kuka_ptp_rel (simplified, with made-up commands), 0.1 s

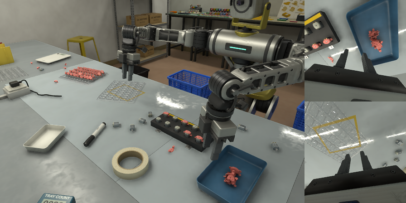R joints 95 73 -83 102 -91 93 -151, 447 -379 110, 18 0 -98, 0 100 0, 31. L joints 100 18 -107 51 108 -84 -4, 595 157 69, 1 -5 -100, 57 82 -3, 42. Torso joints 242. Base. Camera 1046 352 486, -64 -60 -48, -68 73 -2

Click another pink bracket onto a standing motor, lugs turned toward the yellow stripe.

L: PTP_REL {A1 -1.33, A2 4.16, A3 2.65, A4 1.82, A5 0.75, A6 2.09, A7 -10.24}
